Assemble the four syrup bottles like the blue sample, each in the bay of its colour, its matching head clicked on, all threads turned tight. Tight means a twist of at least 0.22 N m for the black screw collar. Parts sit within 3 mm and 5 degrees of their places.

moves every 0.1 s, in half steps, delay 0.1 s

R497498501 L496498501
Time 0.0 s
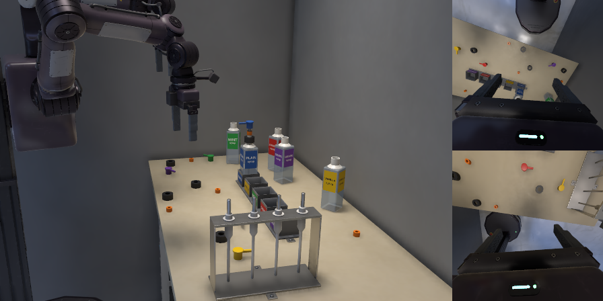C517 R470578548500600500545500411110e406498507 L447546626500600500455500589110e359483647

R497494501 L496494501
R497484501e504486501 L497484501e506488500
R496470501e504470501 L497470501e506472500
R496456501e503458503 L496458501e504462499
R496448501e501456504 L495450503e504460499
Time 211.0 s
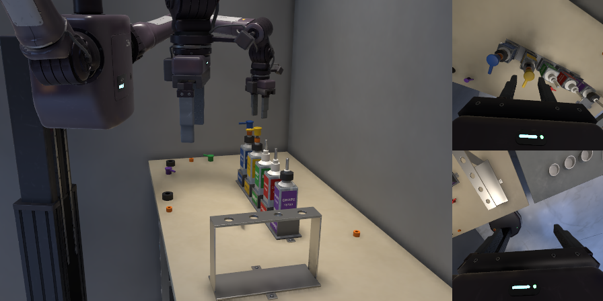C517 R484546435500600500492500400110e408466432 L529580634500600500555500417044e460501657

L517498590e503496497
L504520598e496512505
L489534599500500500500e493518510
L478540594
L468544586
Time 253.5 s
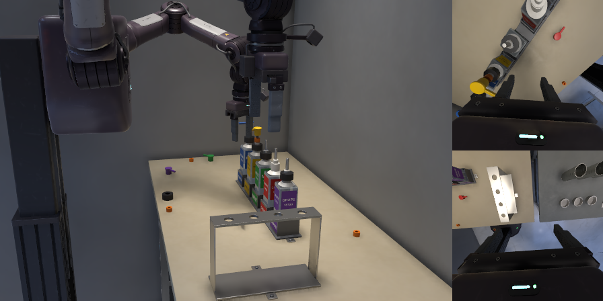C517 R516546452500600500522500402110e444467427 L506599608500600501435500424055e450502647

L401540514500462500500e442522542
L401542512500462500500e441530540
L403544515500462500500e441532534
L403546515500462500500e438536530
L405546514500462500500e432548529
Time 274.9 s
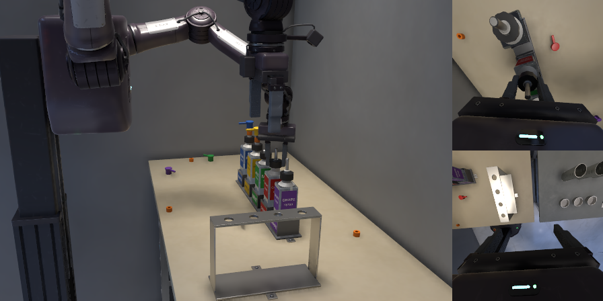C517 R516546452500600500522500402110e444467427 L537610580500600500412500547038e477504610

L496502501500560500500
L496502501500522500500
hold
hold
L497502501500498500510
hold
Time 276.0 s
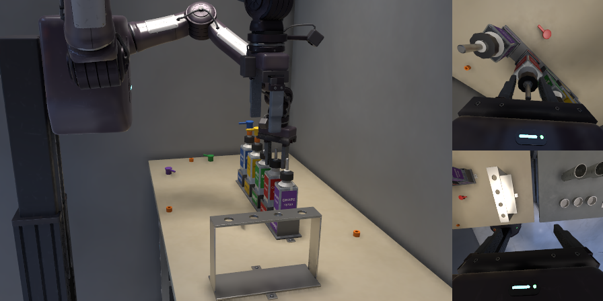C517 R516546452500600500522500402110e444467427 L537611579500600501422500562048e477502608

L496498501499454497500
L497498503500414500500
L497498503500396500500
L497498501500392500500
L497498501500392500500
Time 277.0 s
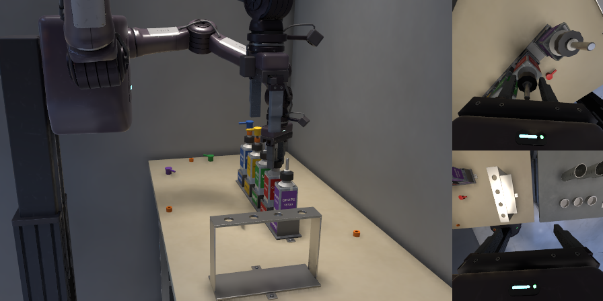C517 R516546452500600500522500402110e444467427 L537611579500600500456500410048e477516615

L495498503500392500500e501512498
L497498501500392500500e502500492
L498498499500392500500e503502490
L496498501500392500500e502500494
L497498501500392500500e502498492
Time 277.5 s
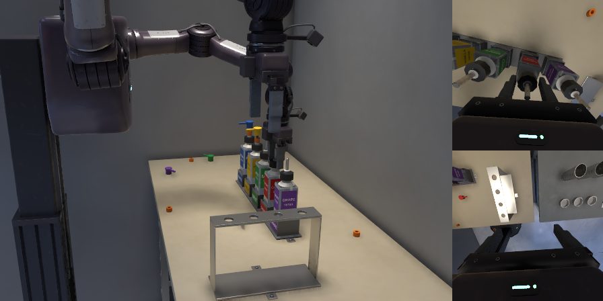C517 R516546452500600500522500402110e444467427 L537611579499600500562500422048e477517616

L497500501500392500500e502504492
L497500501500392500500e502506494
L495498503500392500500e501502498
L496498501500392500500e502500494
L497498501500392500500e502502492
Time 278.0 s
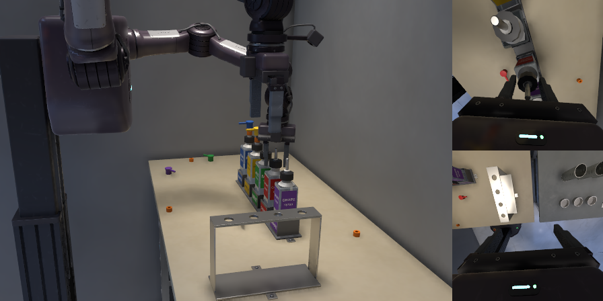C517 R516546452500600500522500402110e444467427 L537610579500600499600500503048e477517616

L496500501500392500500e502504494
L497498501500392500500e502498492
L497498501500392500500e502502492
L497498501500392500500e502504492
L497498503500392500500e502500492
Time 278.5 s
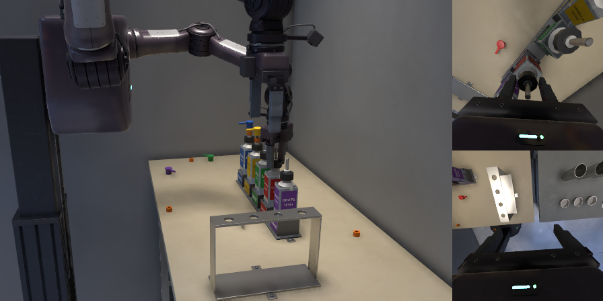C517 R516546452500600500522500402110e444467427 L537611579500600500540500592048e477517616

L497498503500398500500
L496498501500436500500e503506499
hold
hold
hold
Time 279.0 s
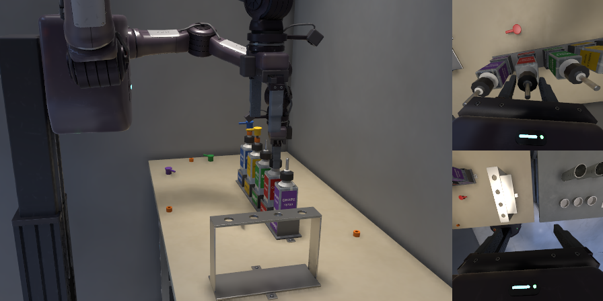C517 R516546452500600500522500402110e444467427 L537610579500600500503500600048e477517616

L497500501500500500483
hold
hold
hold
hold
hold
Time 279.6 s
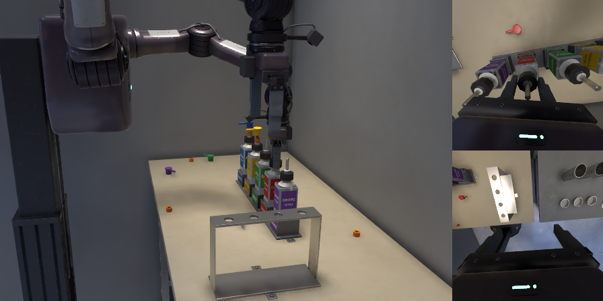C517 R516546452500600500522500402110e444467427 L537611579500600500502500600037e477517616

L496498501500508500500
L496498501500546500500
L496498501498588499490
L497498501498606499500e502474486
L497498501500608500500
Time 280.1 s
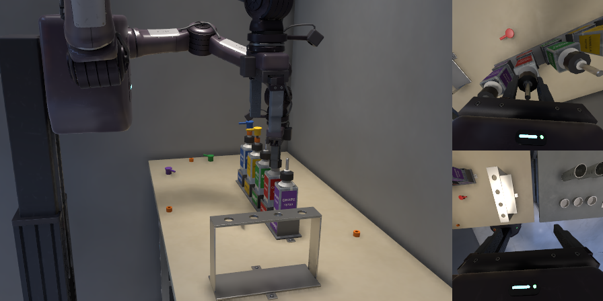C517 R516546452500600500522500402110e444467427 L537611579500600500546500589037e477513615

L496498501500608500500
L496498501500608500500
L497500501500610500500
L497500501500610500500
L496498501500610500500e503494490
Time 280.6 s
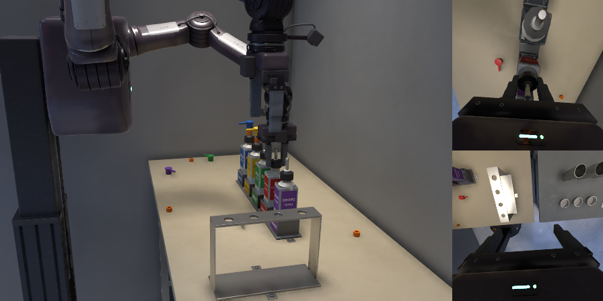C517 R516546452500600500522500402110e444467427 L537611579500600500600500506037e477507611

L496500501500608500500e503506497
L497500503499608502500e504508493
L497500503499610502500e502502492
L496500501500610500500e501502496
L496500501500608500500e504508493
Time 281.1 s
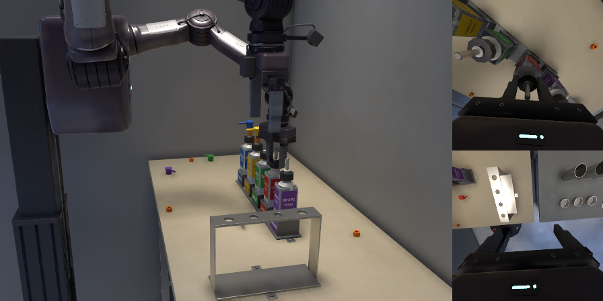C517 R516546452500600500522500402110e444467427 L537611579499600500556500417037e477507611

L497500501500608500500e504510495
L497500501500610500500e501504496
L497500503500610500500e502500492
L497500501500610500500e505506491
L497500501500610500500e504508495
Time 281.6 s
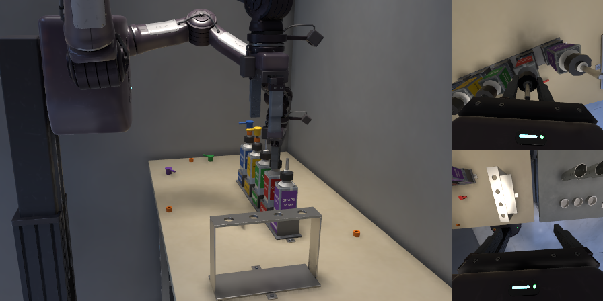C517 R516546452500600500522500402110e444467427 L537611579500600501448500415037e477508611

L497500501500610500500e502502494
L497500501500610500500e502500494
L497500501500608500500e501502496
L497500501500608500500
L497500501500610500500
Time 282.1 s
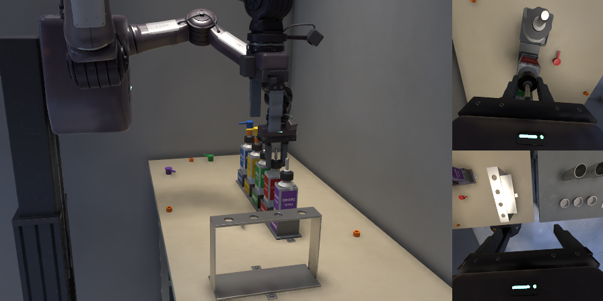C517 R516546452500600500522500402110e444467427 L537611579500600501400500501037e477506610

L497500501500610500500
L497500501500602500500
L497500501500564500500
hold
hold
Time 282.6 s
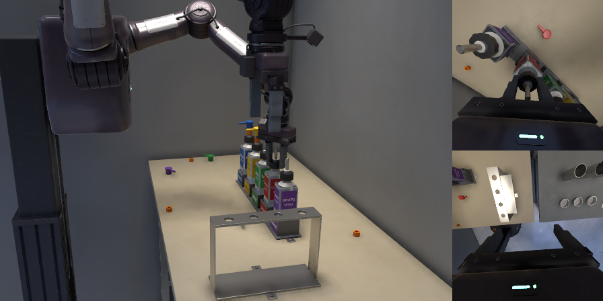C517 R516546452500600500522500402110e444467427 L537611579500600501424500565037e477501607

hold
L496500501500500500510
hold
hold
hold
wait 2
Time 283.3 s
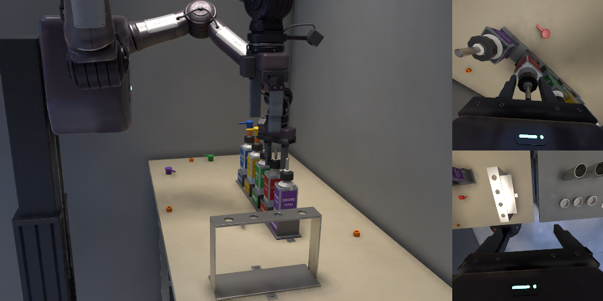C517 R516546452500600500522500402110e444467427 L537612579500600501424499565047e477501607

L499498504499476497500
L499498504499434497500
L497498503500406500500
L497498501500398500500
L497500501500398500500
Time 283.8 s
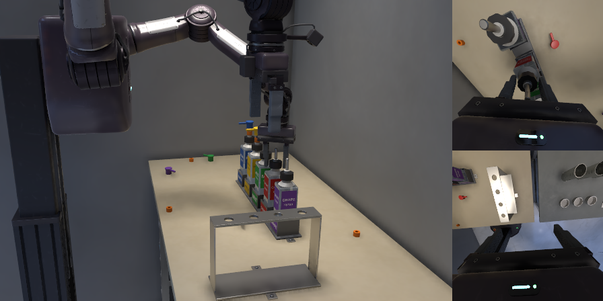C517 R516546452500600500522500402110e444467427 L537611579500600501400500500047e477506610

L496500501500396500500
L497498501500396500500
L497498501500398500500
L497498503500396500500
L496500501500396500500
